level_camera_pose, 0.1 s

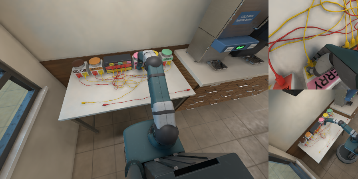R 93 699 801, 45 65 61, -67 70 -25, 13, tips 17 28 124, 15 67 125, 7 44 66. Base. Head -12 55. Camera 733, 0 82 57, 100 0 0
R523675450545565561433570475013t500500500i500500500m500500500 B500500500 E500500

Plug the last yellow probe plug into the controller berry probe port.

R521672448545565560432569476011t499500500i500499500m500498505 E501500
